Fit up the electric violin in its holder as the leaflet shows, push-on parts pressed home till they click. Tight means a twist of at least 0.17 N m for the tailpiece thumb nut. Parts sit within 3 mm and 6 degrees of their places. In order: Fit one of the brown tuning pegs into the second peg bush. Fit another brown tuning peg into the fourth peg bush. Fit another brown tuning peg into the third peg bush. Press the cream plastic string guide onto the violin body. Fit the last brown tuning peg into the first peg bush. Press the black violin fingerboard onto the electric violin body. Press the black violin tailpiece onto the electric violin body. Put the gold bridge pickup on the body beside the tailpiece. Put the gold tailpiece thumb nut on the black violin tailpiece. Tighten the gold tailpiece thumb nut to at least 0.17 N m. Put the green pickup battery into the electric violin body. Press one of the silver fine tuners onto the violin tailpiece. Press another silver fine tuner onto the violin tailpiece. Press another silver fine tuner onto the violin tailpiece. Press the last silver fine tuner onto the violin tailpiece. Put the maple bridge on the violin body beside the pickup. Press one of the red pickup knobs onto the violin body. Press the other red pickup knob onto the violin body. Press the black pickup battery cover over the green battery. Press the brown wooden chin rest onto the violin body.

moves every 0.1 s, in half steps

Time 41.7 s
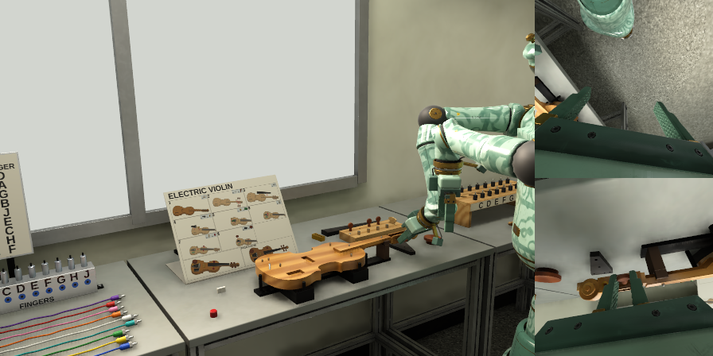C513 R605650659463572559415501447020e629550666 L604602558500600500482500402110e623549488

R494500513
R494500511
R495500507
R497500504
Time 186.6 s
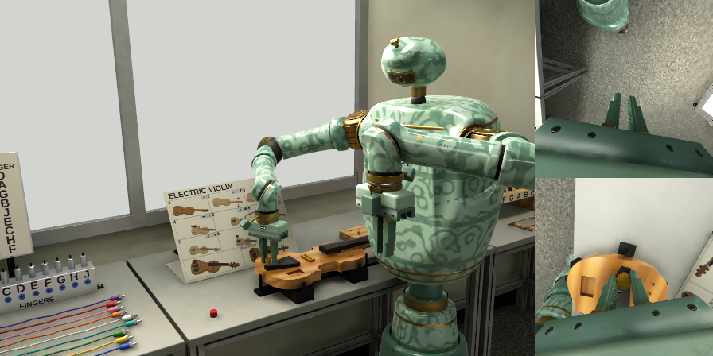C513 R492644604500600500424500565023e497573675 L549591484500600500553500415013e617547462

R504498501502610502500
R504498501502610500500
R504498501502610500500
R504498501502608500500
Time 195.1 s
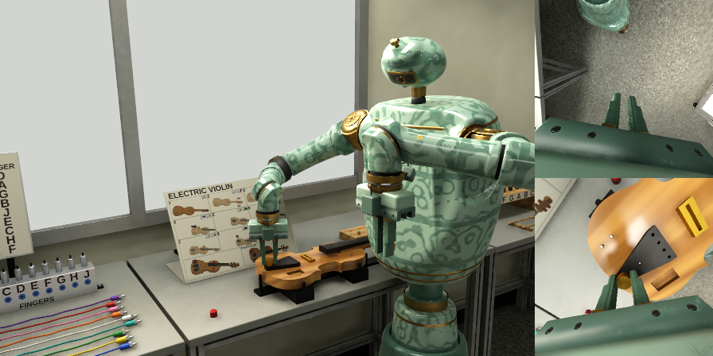C513 R492644605500600500599500489023e505590676 L549591484500600500553500415013e617547462

R502498498500564500500
R502498498500536500511
R500498498500516500500
hold
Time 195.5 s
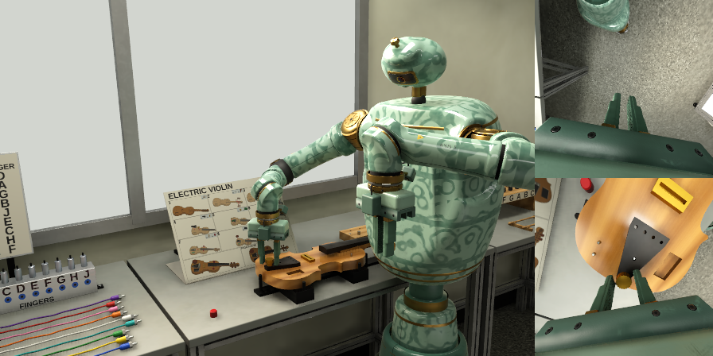C513 R492644604500600500594500465034e506592676 L549591484500600500553500415013e617547462

hold
R502500502500474500500
R502498502500430500500
R500498500500400500500
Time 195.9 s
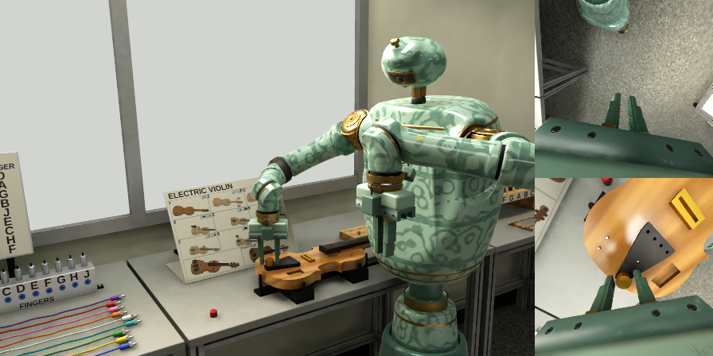C513 R493644604500600500600500498034e505591676 L549591484500600500553500415013e617547462

R500500500498390500500
R502500500498390498500
R502498500500388498500
R500498502500390500500
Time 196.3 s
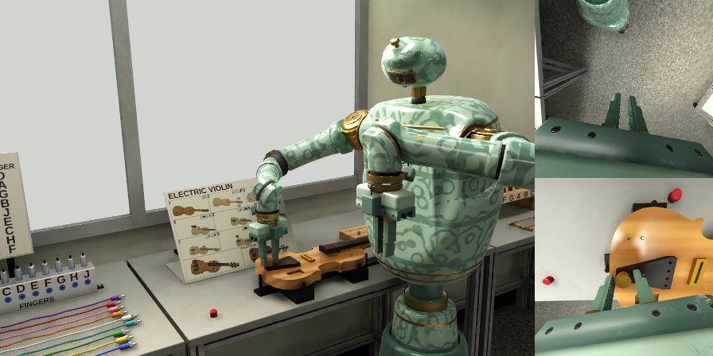C513 R493644604500600500569500572034e502585676 L549591484500600500553500415013e617547462

R500498502500388500500
R502498500498390500500
R500498500498388500500
R500500500500388500500
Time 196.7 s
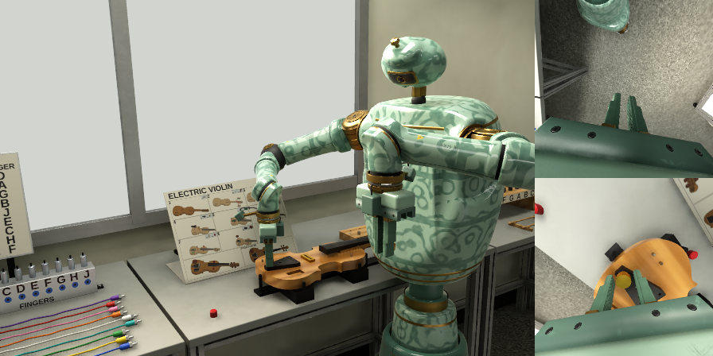C513 R493644604500600500493500600034e500579676 L549591484500600500553500415013e617547462

R500500500500388500500
R500498500500390500500
R500498502500390498500
R502498500498388498500
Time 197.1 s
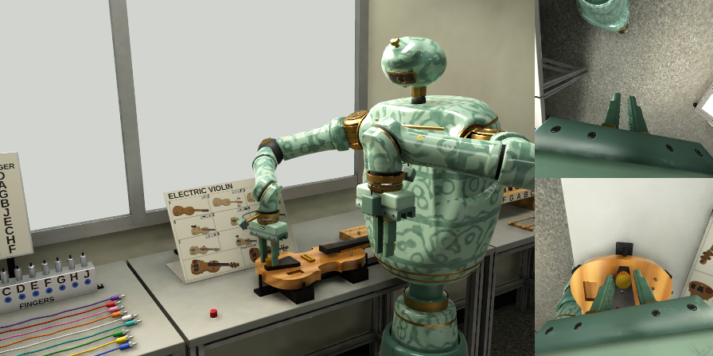C513 R492644604500600500422500563034e498574675 L549591484500600500553500415013e617547462

R502498500498390500500
R500500502500390500500e491472495
R500500502500390500500
R500498500500388498500
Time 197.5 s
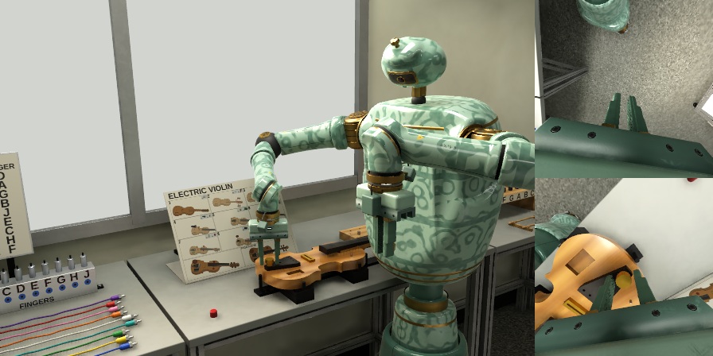C513 R492644605499600500401499485034e496569674 L549591484500600500553500415013e617547462

R502498500500388498500
R502498500498390500500
R500498500498390500500
R500500500500390498500
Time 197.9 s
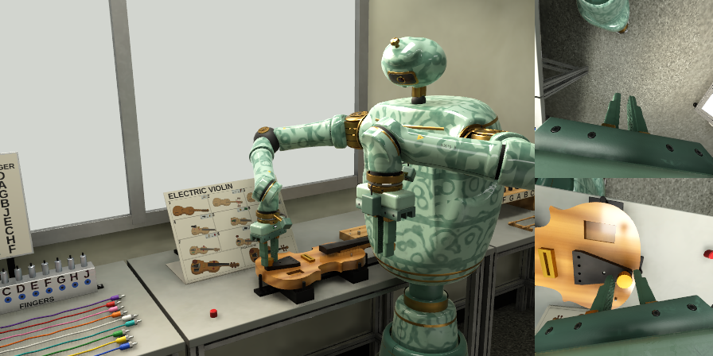C513 R493644604500600500444499417034e495564673 L549591484500600500553500415013e617547462

R500500500500388500500
R500500502500406500500
R502500502500434500500
R502500500500464500500
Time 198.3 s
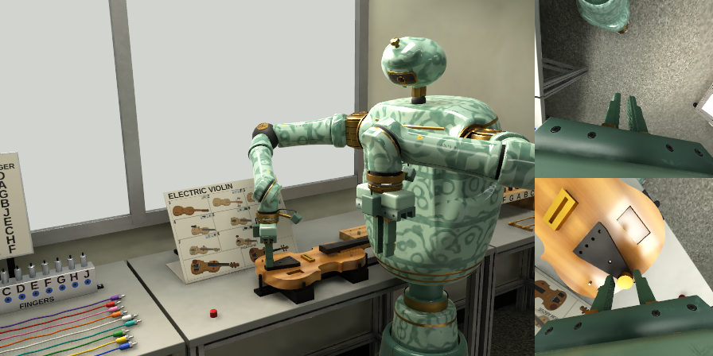C513 R493644605500600500501500400034e494561671 L549591484500600500553500415013e617547462

R500498500500486500500
R500500500
hold
hold
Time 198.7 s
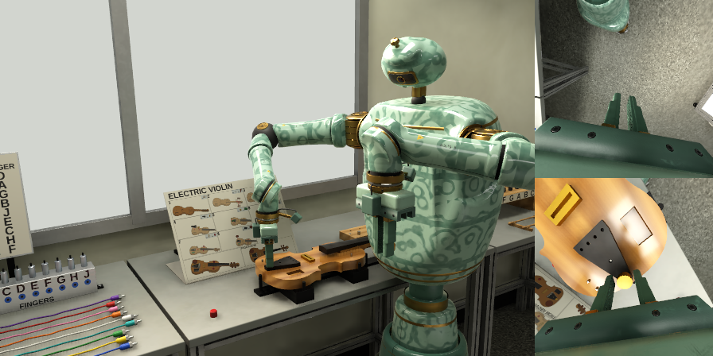C513 R492644604500600500504500400034e494561671 L549591484500600500553500415013e617547462

R502498500500500500466
hold
hold
hold
R502498500500524500500
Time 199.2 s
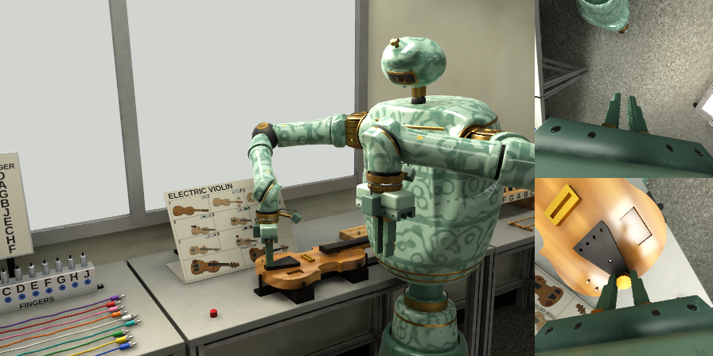C513 R492644604500600500504500400023e494561671 L549591484500600500553500415013e617547462

R502498500500566500500
R502498500500596500500
R502498500500606500500
R502498500502608500500
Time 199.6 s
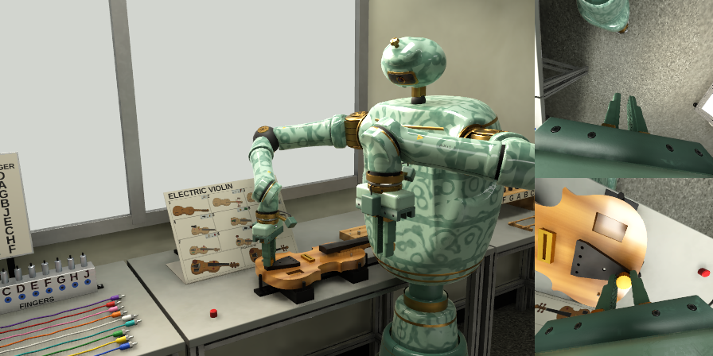C513 R492644604500600500446500416023e494564672 L549591484500600500553500415013e617547462

R502498500502608500500
R502498500500608500500
R502498500500608500500
R502498500500608500500
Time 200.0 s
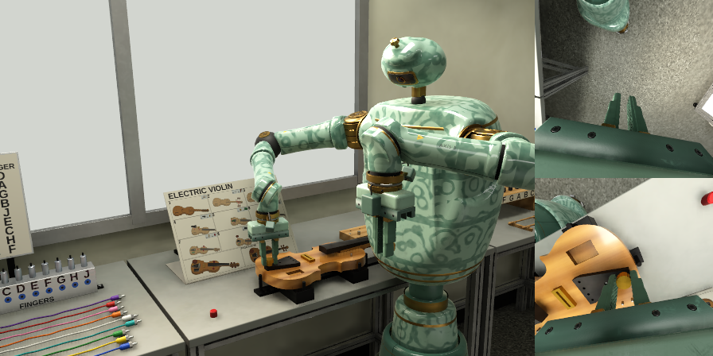C513 R492644604500600500402500481023e496569674 L549591484500600500553500415013e617547462

R502498500502606500500e504514503
R502498500502606500500
R502498500502606500500
R502498500500592500500
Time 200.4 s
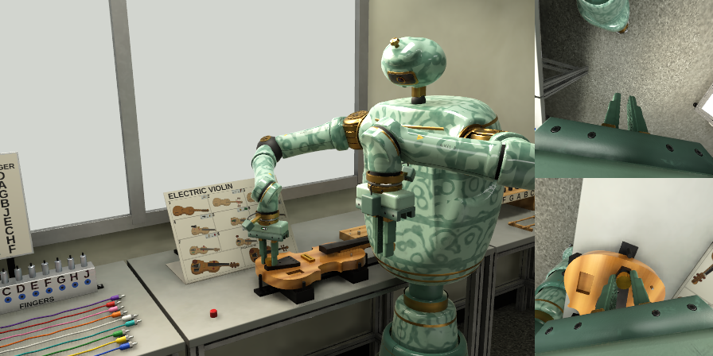C513 R492644604500600500417500556023e497573675 L549591484500600500553500415013e617547462

R502498500500566500500
R502498500500544500500
R502498500500538500500
R502498500502536500500
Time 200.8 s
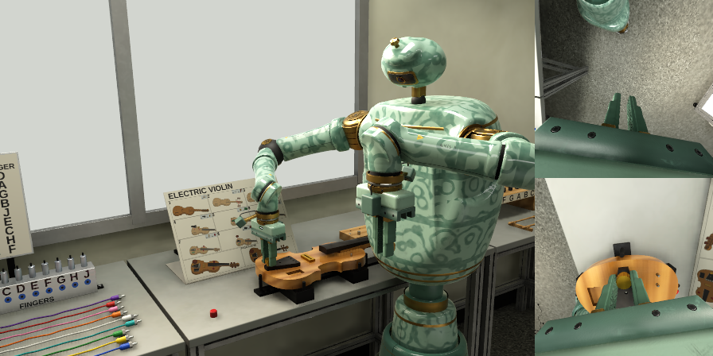C513 R492644604500600500446500584023e498575675 L549591484500600500553500415013e617547462

R502498500502536500500
R502498500502536500500
R502498500502538500500
R502498500502538500500
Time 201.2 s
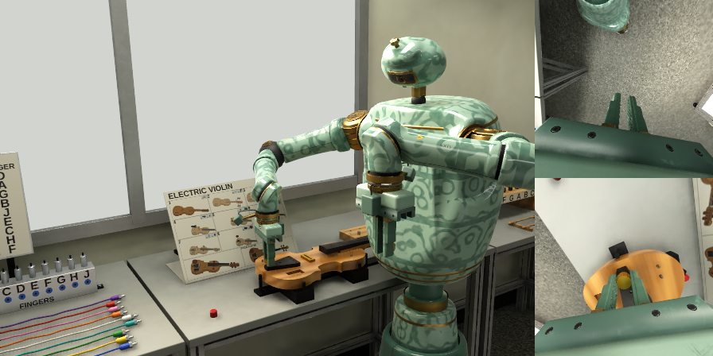C513 R492644604500600500471500596023e499577676 L549591484500600500553500415013e617547462

R502498500502536500500
R502498500502536500500
R502498500502536500500
R502498500502538500500
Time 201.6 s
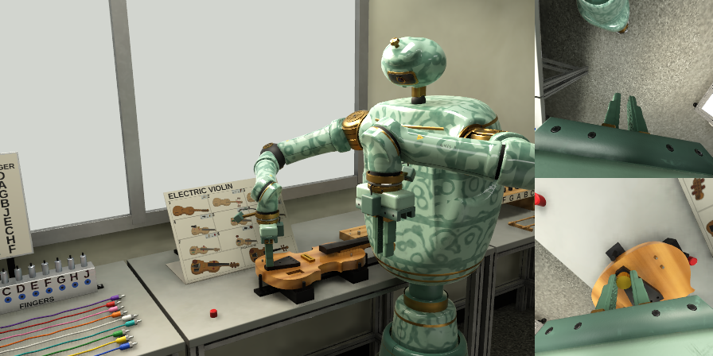C513 R492644604500600500499500600023e499579676 L549591484500600500553500415013e617547462

R502498500502538500500
R502498500502536500500
R502498500502536500500
R502498500502538500500
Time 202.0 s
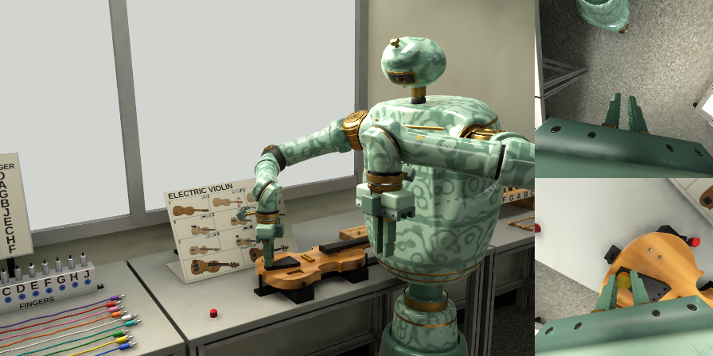C513 R492644604500600499526501597023e500581676 L549591484500600500553500415013e617547462

R502498500502538500500
R502498500502538500500
R502498500502538500500
R502498500502532500500
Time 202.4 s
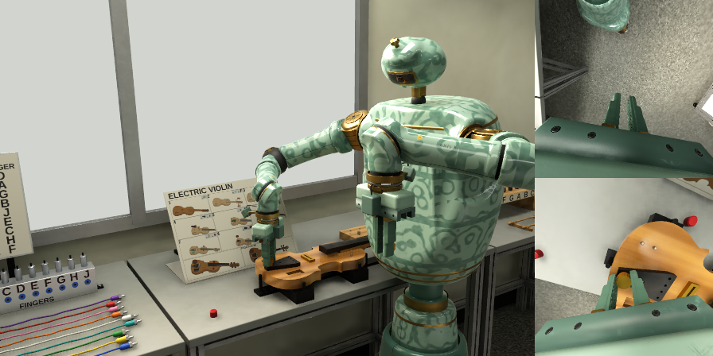C513 R492644604500600500552500586023e501583676 L549591484500600500553500415013e617547462

R502498500500522500500
R502498500500516500500
R502498500500514500500
R500498500500514500500
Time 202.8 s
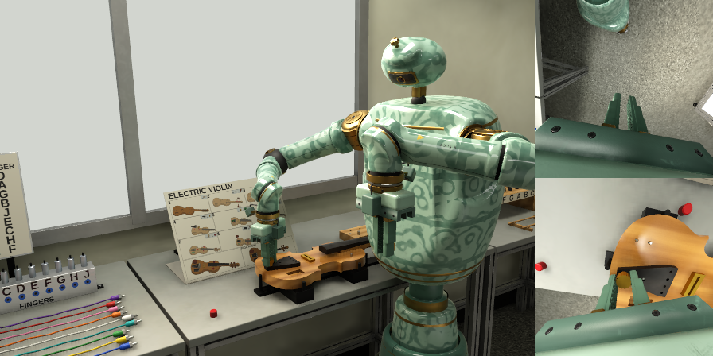C513 R493644604500600500562500578023e501583676 L549591484500600500553500415013e617547462

R500498502500514500500
R500498502500514500500
R502498500500512500500
R502498500500512500500
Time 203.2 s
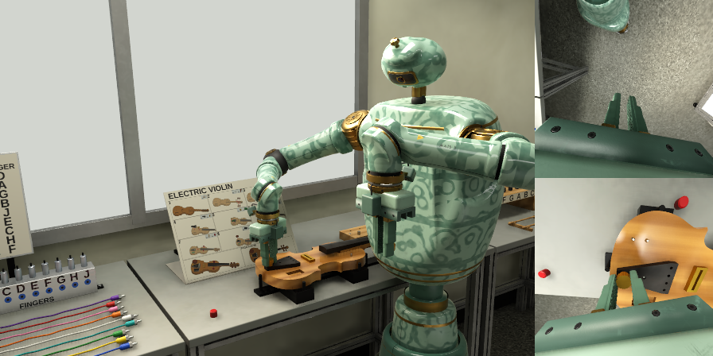C513 R492644604500600500569500572023e502584676 L549591484500600500553500415013e617547462

R502498500500514500500
R502498500500498500500
hold
R502498500500496500500
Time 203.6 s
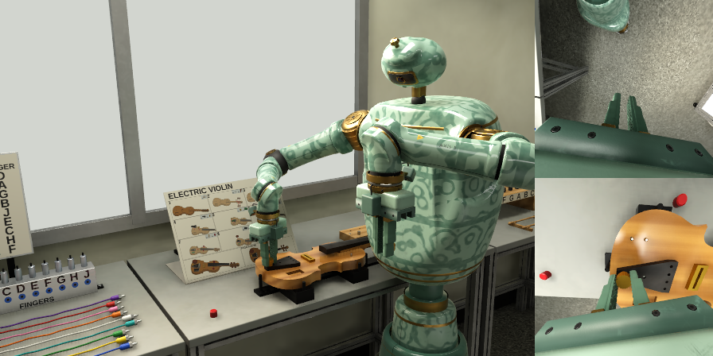C513 R493644604500600500571500571023e502584676 L549591484500600500553500415013e617547462

hold
hold
R502498500500500500510
hold
hold
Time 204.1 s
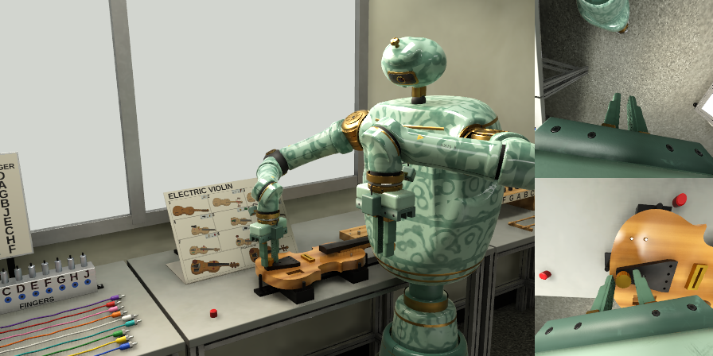C513 R493644604500600500571500571033e502584676 L549591484500600500553500415013e617547462

hold
hold
R500484502
R500464502500498500500
R497442510500490500500
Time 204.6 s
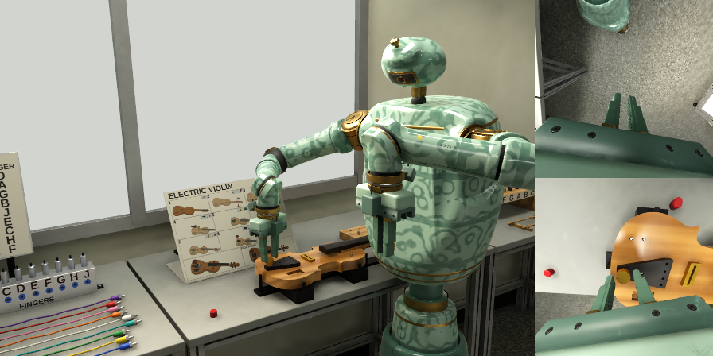C513 R493639605500600500570500572033e501583677 L549591484500600500553500415013e617547462

R493428519500480500500
R487412535500468500500
R484402546500454500515
R481396552500444500500
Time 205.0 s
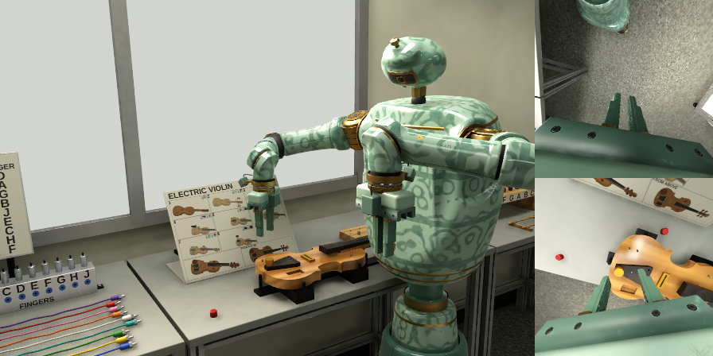C513 R490620613499600499547501588048e501571683 L549591484500600500553500415013e617547462

R480396554500438498500
R481398552502436498500
R481402552502434498500
R481406552500432500500
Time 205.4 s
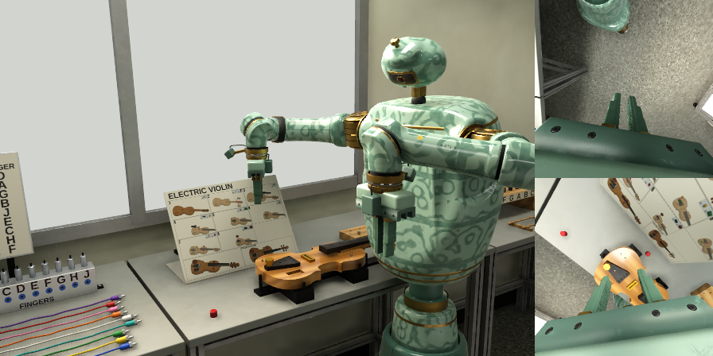C513 R486598624500600499501501600048e504558692 L549591484500600500553500415013e617547462

R483410552500432500500
R480420556502434498500
R475430565502434498500
R471448575500434500500
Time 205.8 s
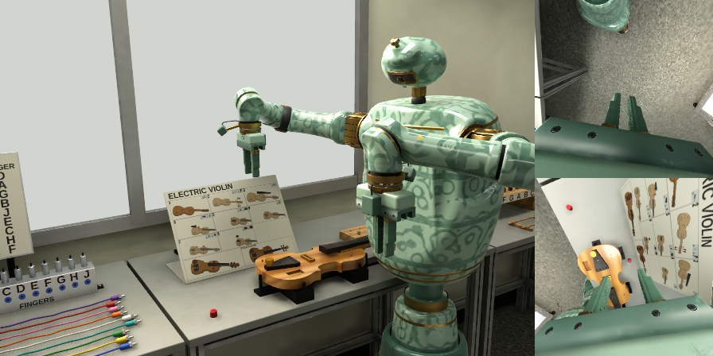C513 R482583635500600500458500591048e509550699 L549591484500600500553500415013e617547462

R470464585500434500500
R469480591502434500500
R467492594502434500500
R466500596502434500500
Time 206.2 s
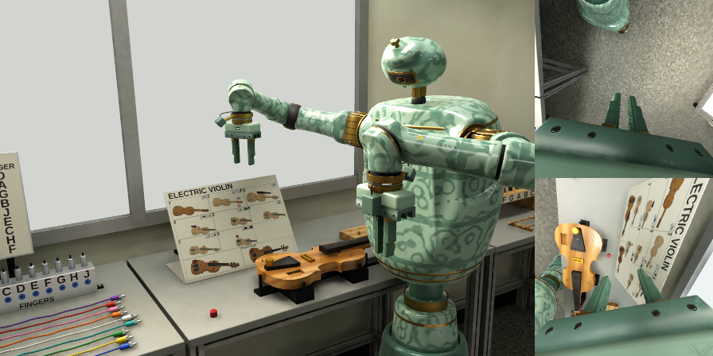C513 R475578656500600499417500555048e518549707 L549591484500600500553500415013e617547462

R466504598502434500500
R464506602502434500500
R463510604502434500500
R463518608502434498500
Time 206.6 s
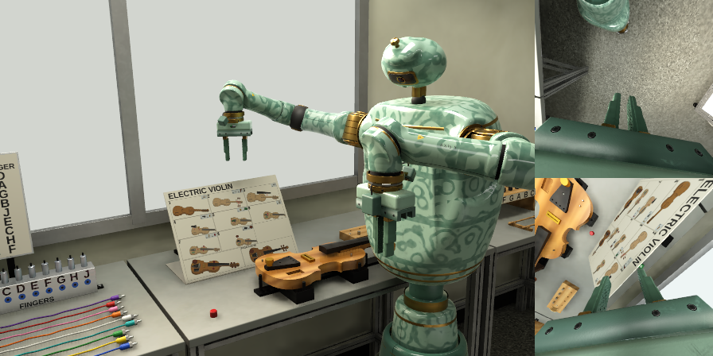C513 R468580674500600499401500515048e524551712 L549591484500600500553500415013e617547462

R463524610502434498500
R460528612502438500500
R461530608502446500500
R464528598502458500500
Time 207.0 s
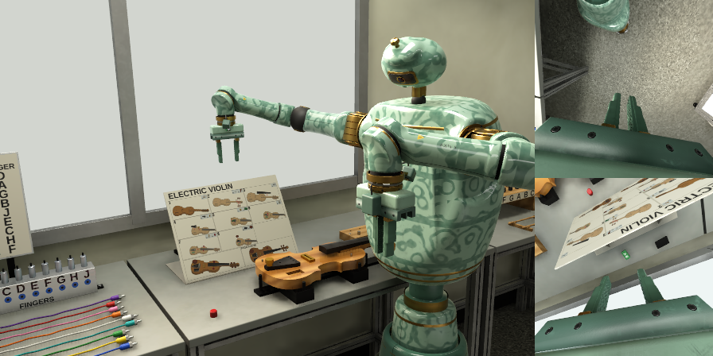C513 R459586700501600499406500467048e526552713 L549591484500600500553500415013e617547462

R466526582502468500500
R471520561502482502500
R480516542
R488510527
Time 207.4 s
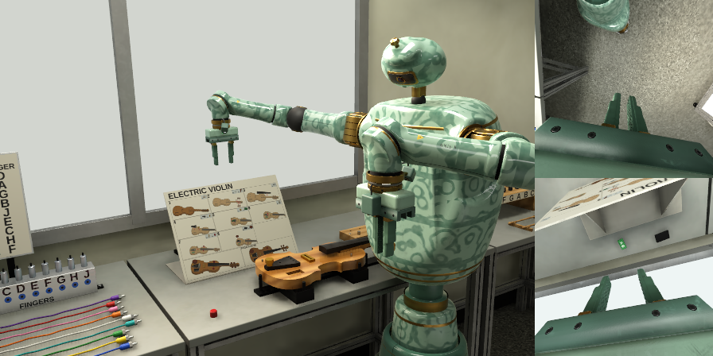C513 R454590711500600499410500456048e524552712 L549591484500600500553500415013e617547462

R492506513
R497502506502500500500
hold
hold
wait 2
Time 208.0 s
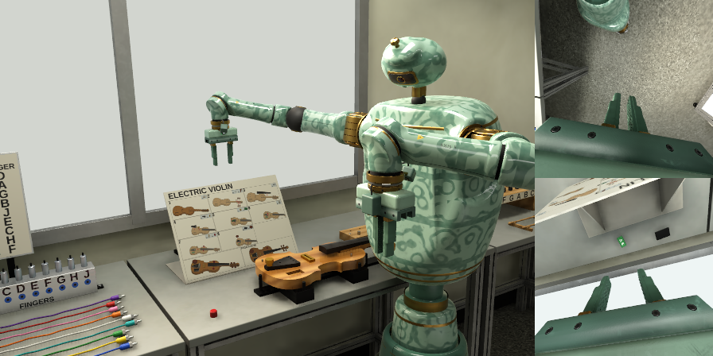C513 R453591713500600500410500456048e523552711 L549591484500600500553500415013e617547462

R504524499
R508550499
R508574501500494500500
R504588503500488500500
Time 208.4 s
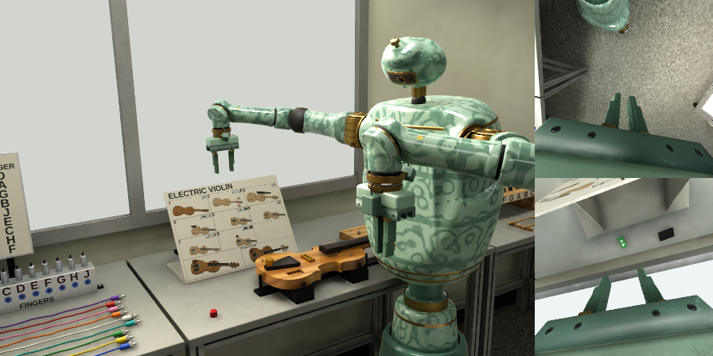C513 R454600713500600500411500455048e526553713 L549591484500600500553500415013e617547462

R502598500500486500500
R502600500500484502500
R502602500498482502500
R502602500498482502500
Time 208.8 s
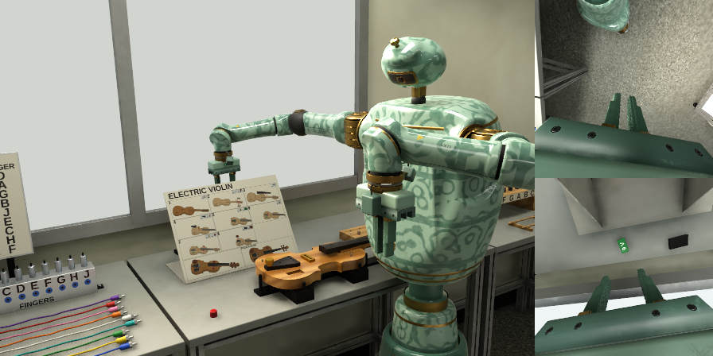C513 R454622713500600500417500445048e525556712 L549591484500600500553500415013e617547462

R502600498500482500500
R502596498500484500500
R505584495500488502500e478514485
R507570491500492502500e482508487
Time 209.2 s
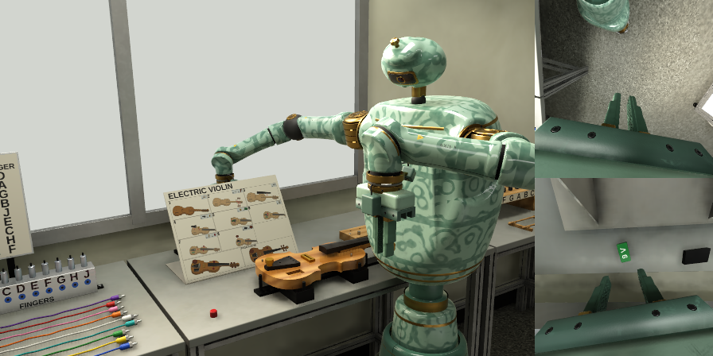C513 R454640712501600500423501437048e521559709 L549591484500600500553500415013e617547462

R507556491
R503546492
R503536496
R502526498
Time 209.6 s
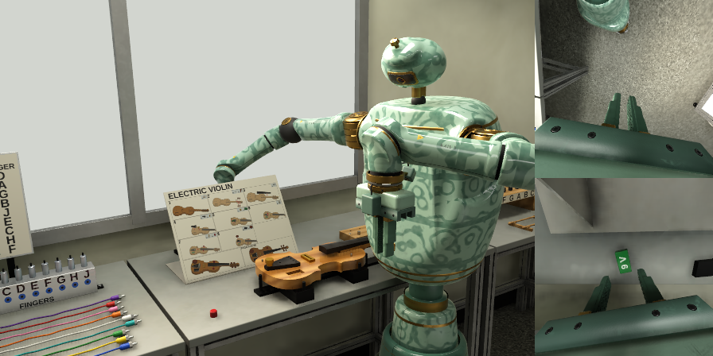C513 R455652710500600500424500435048e517561706 L549591484500600500553500415013e617547462

R502516498
R502508498
R500502500
hold
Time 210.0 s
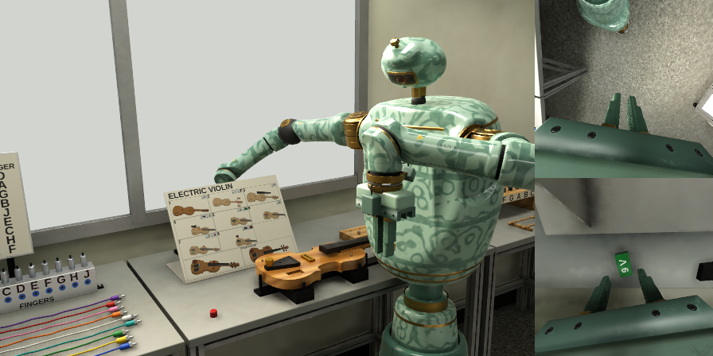C513 R455656710500600500424500435048e516562705 L549591484500600500553500415013e617547462

hold
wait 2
R498516500498502500500
R496534499
R498538500
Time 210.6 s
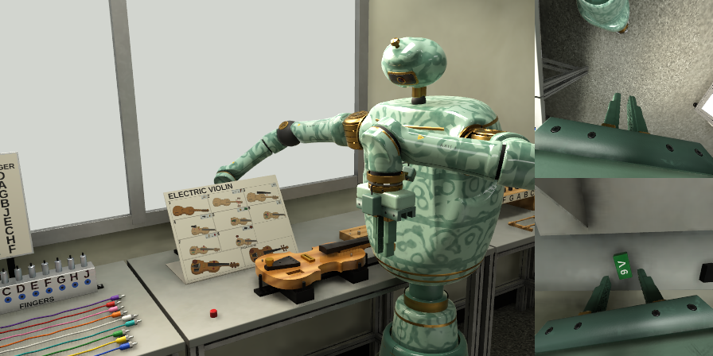C513 R455659710500600499424500435048e514564703 L549591484500600500553500415013e617547462

R500528500500500502500
R502514500
R502504500
hold
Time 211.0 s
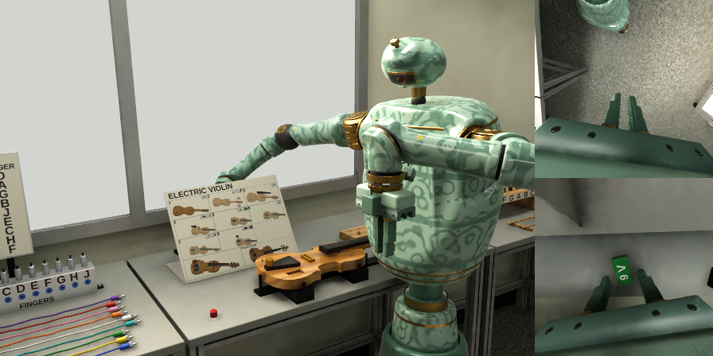C513 R455663710499600499424499435048e513566702 L549591484500600500553500415013e617547462

hold
R500500500500500500460
R500498500500500500460
R500498500500500500470
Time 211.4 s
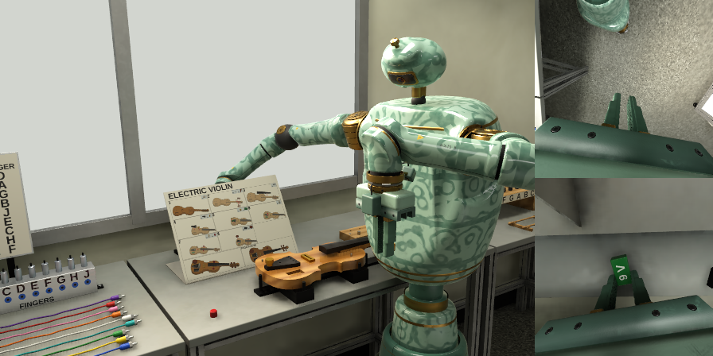C513 R455663710500600499424499435025e513566702 L549591484500600500553500415013e617547462

hold
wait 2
R502488500
R500476500
R500464500
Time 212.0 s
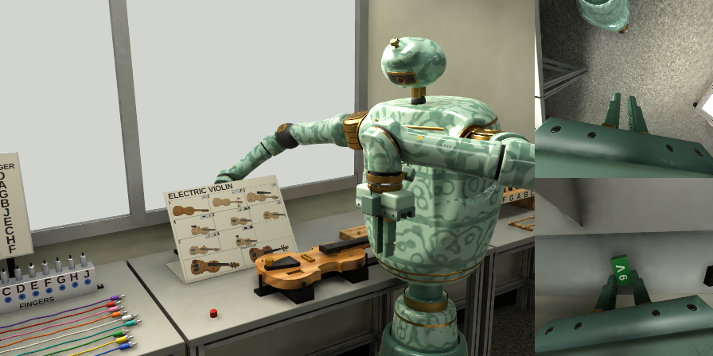C513 R455661710499600499424499435025e514565703 L549591484500600500553500415013e617547462

R500456500
R499442504
R497432506
R495428509500502498500
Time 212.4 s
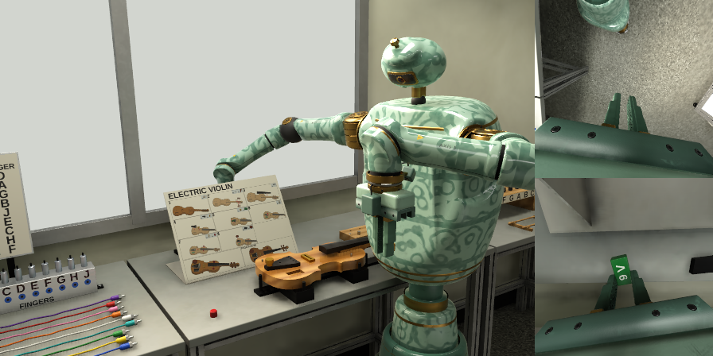C513 R454649710499600499424499435025e519560707 L549591484500600500553500415013e617547462

R494428511500506498500
R495420509500510498500
R497406506502514498500
R500400502502518500500
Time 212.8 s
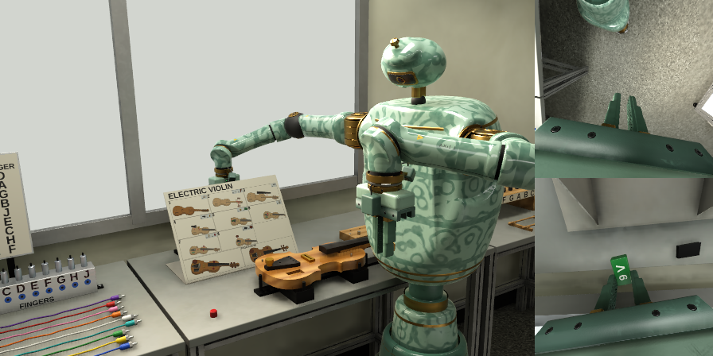C513 R453632712500600500420500441025e523557711 L549591484500600500553500415013e617547462

R500396500500518500500
R498396500500518498500
R498398498500518498500
R498400498500516498500
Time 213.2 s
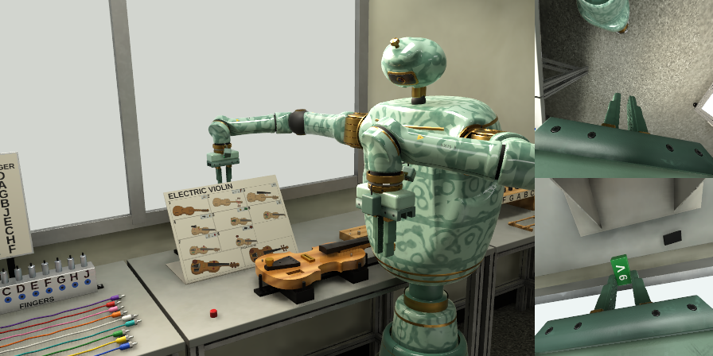C513 R453609713500600500412500452025e526555713 L549591484500600500553500415013e617547462

R500404498500514500500
R500420498
R498438498
R498466500500500498500
